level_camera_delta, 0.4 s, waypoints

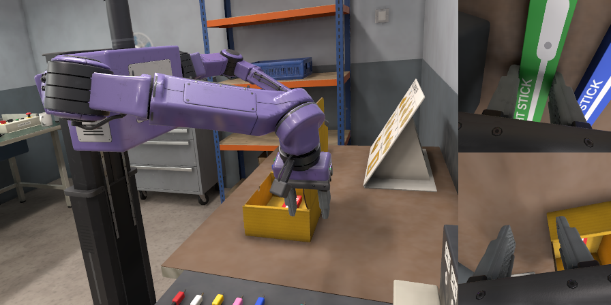R 124 314 672, 15 93 34, -92 0 39, 52. L 226 427 1344, 0 100 0, -36 0 -93, 37. Base. Camera 443, -3 27 96, 100 9 0

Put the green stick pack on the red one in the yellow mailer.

R500500500 L495458479500491499498 B500500500
